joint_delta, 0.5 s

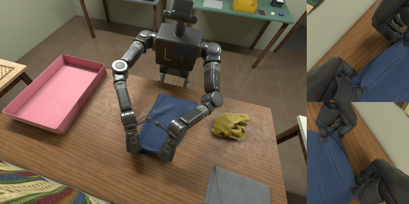R joints 97 12 -99 47 92 -47 4, 714 -56 20, -4 -2 -100, 85 52 -4, 0, tips 17 38 124, 22 52 126, 3 47 125, -12 47 122, -28 49 109. L joints 79 14 -57 58 45 -69 24, 709 93 21, -4 0 -100, -98 20 4, 1, tips 15 -34 124, 21 -51 126, 3 -49 126, -13 -47 122, -27 -48 109. Torso joints 185. Base. Camera 946 93 870, -55 -15 -82, -30 95 2

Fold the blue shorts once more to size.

R552583469691402535655500t505542475i496472485m503488493r500499500l500500500 L489569492666469469579499t506455475i497527485m503514492r500500500l500500500 B500500500
